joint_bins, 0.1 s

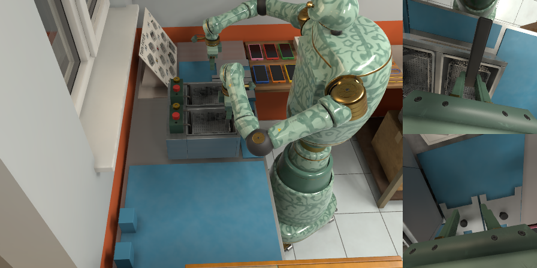R joints 68 62 -69 100 111 -107 70, 460 -358 136, 0 0 -100, 0 -100 0, 50. L joints 73 18 -71 105 121 -134 -50, 415 41 187, 2 -1 -100, 0 100 -1, 21. Torso joints 370. Base. Camera 553 1066 1226, -2 -66 -75, -100 4 -1

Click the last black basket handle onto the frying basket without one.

128 128 128 127 128 128 128 115 125 128 129 126 124 129 125 1 128 128 128 128
